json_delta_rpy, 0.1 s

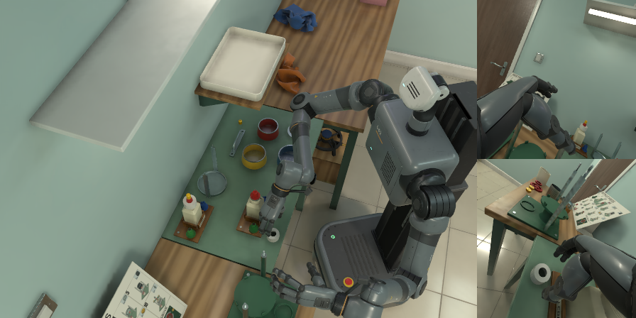R 509 47 79, 2 2 -100, 73 68 2, 68, tips 17 5 124, 27 89 125, 6 89 124, -13 41 67. L 525 331 338, 32 -89 -31, -91 -20 -36, 96, tips 17 13 122, 29 -106 124, 6 -107 125, -18 -107 121. Base. Camera 733 793 1564, -9 -58 -81, -98 19 -3

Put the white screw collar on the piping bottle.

{"right": {"position": {"x": -0.3, "y": 4.2, "z": -11.3}, "grip": 0.70, "thumb": {"thumb_x": -0.1, "thumb_y": 1.3, "thumb_z": 0.0}, "index": {"index_x": -0.1, "index_y": -1.3, "index_z": 0.0}}}
